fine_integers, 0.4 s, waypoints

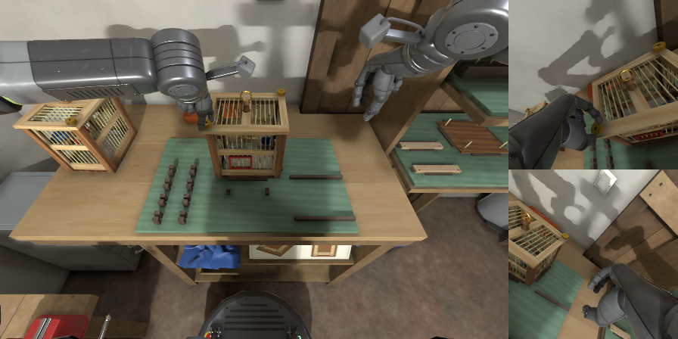R 459 -231 1128, 0 0 -100, 100 0 0, 30, tips 15 24 125, 24 69 125, 6 69 125, -10 40 66, -21 39 60. L 498 119 1060, 4 0 -100, -96 -26 -4, 3, tips 1 -33 124, 29 -57 125, 7 -45 70, -10 -41 62, -21 -41 56. Base. Head 0 50. Camera 82 -1 1396, 62 0 -79, 0 -100 0
45937,-23069,112813,22223,22202,33,2994,1507,2442,12472,2354,6932,12544,639,6941,12511,-1007,4017,6597,-2135,3916,5972,49839,11910,105988,-24700,18933,-526,260,122,-3335,12423,2889,-5723,12525,661,-4466,6973,-1016,-4092,6203,-2135,-4097,5590,0,0,0,13,8740

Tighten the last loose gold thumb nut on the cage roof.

45939,-23066,112811,22221,22200,30,3001,1490,2432,12472,2356,6926,12546,616,6999,12495,-1011,4026,6587,-2106,3926,5978,49873,11946,105882,-24695,18939,-529,1459,950,-2487,12413,2117,-6612,12509,653,-4473,6904,-1028,-4089,6117,-2097,-4100,5601,1,-1,0,16,8739
